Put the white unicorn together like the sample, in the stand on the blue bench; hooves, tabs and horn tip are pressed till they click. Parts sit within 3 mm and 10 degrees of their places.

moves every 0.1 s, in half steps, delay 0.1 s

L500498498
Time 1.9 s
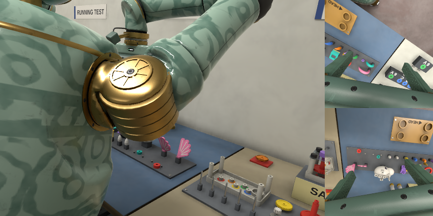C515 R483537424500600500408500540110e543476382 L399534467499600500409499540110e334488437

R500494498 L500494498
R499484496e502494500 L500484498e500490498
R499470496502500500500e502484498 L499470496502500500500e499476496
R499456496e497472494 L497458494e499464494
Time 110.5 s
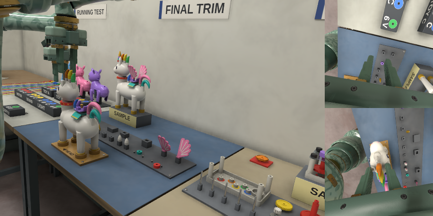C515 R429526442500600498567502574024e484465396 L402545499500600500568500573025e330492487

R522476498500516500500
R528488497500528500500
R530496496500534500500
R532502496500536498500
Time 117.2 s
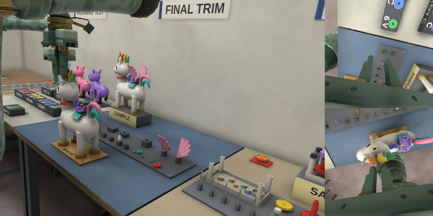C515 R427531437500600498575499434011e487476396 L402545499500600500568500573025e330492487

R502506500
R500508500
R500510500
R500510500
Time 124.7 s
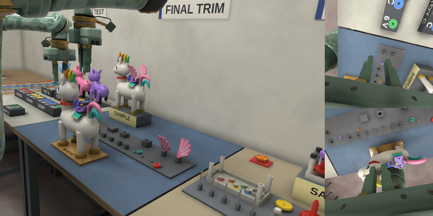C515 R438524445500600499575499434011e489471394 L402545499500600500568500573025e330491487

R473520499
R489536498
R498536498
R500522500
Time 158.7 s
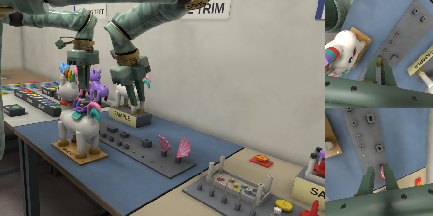C515 R487547434523594525563465570022e512473362 L434536458501600501543498590011e367482485

L472416459498526502500
L472424459500528502500
L471446455500530500500
L471472457498528500500
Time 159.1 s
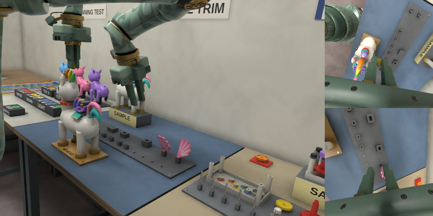C515 R487547434523594525563465570022e512473362 L429523450501600502559498581011e365472485

L477498468498520500500
L486514480498512500500
L494512489
hold
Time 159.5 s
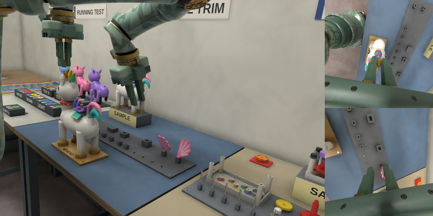C515 R487547434524594525563465570022e512473362 L425524445501600501567499574011e365472485

hold
hold
L500504500502500502500
L500508500
L500514498
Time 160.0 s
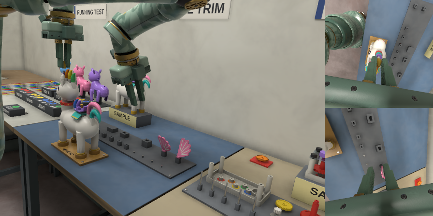C515 R487547434524594525563465570022e512473362 L425525445500600501567499574011e365473485

L498518498
L498512500
hold
hold
L500520500500502500500
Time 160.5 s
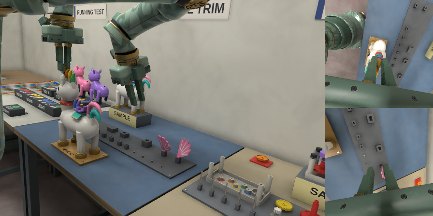C515 R487547434524594525563465570022e512473362 L425527445500600502567499574011e365474485

L500534500500504502500
L500530500500502502500
hold
R502500502
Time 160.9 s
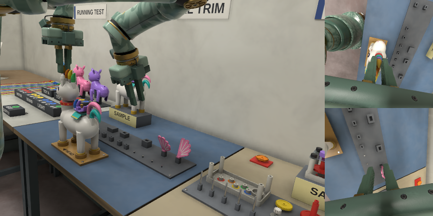C515 R486547434524594525563465570022e512473362 L425529445500600502568499573011e366475485

hold
L500522500
L500512500
L500504500
L500498500
L500494500
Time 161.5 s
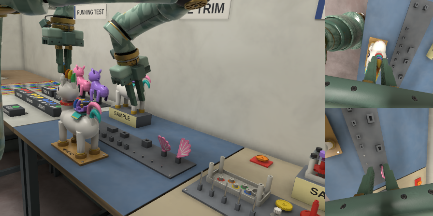C515 R487547434524594525563465570022e512473362 L425529445499600502568499573011e366475485

L500492500
Le502504500
hold
hold
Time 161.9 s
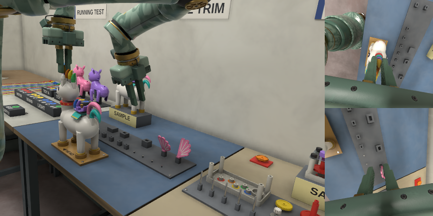C515 R487547434524594525563465570022e512474362 L426529445499600502568500573011e366476485

R513514493 L500494498500500500513
R530530486 L498490498
R549546478 L498474498
R558554473 L498460500500500500506
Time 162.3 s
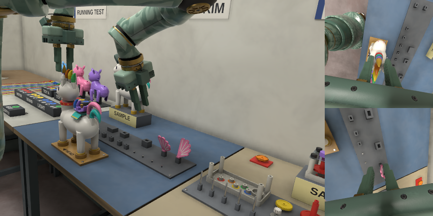C515 R494555431523594525563466570022e514477358 L425525445499600502568499573030e366474485

R560560472 L494460509
R556558475 L488468523
R539548482 L477492541
R522534490 L468514557
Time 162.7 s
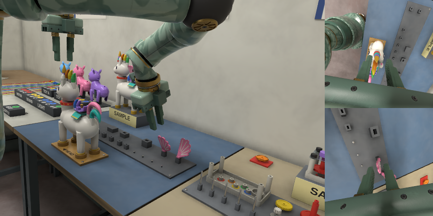C515 R505567426523594525563466570022e516484350 L422520452499600501568499573030e361470486

R509518494 L460530569
L459536571
L462536566
L466532557
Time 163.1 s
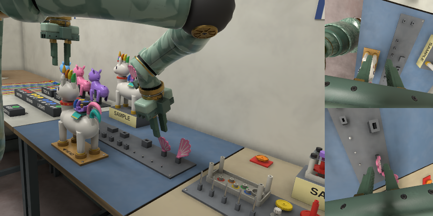C515 R506568426523594525563465570022e516485350 L415527465499600501568500573030e347478488

L475524541
L485514527
L494506511
hold
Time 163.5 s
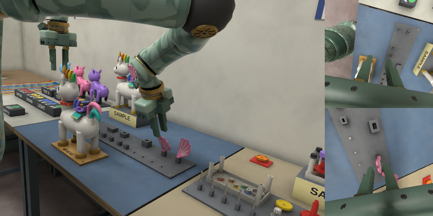C515 R506568426524594525563465570022e516485350 L411531472499600501568500573030e341481488

hold
hold
R503518506
R508538511
R513548514
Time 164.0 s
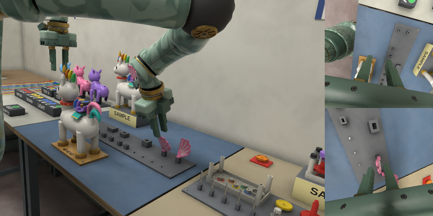C515 R506572427523594525563466570022e516488351 L411531472499600501568500573030e342481489

R515548513
R510540510502500500500
R505528507
R503512504
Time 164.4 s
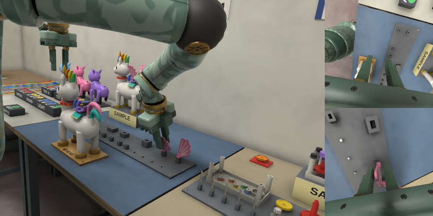C515 R509580430524594526563465570022e515493354 L411531472499600501568500573030e342481489

hold
hold
R500500498500500500478
hold
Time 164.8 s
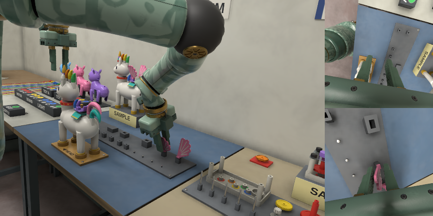C515 R509581430523594526563465570017e515494354 L411531472499600501568500573030e342481489

hold
hold
R498494500
R494474499
R485452499 L498498500
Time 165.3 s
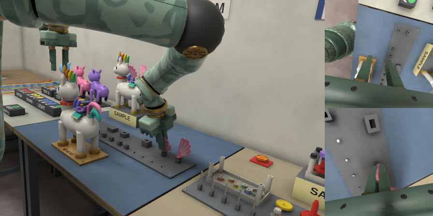C515 R509579430524594526563465570003e515492354 L411531472499600501568500573030e342481489

R458438494500500500500
R435432490
R421434491
R415438490
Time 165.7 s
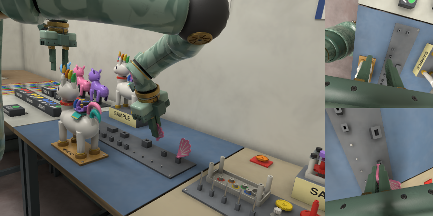C515 R499567429524594526563465569003e515485355 L411531472499600501568500573030e341481488

R413440490e488458535
R413440490
R412440488
R412440488
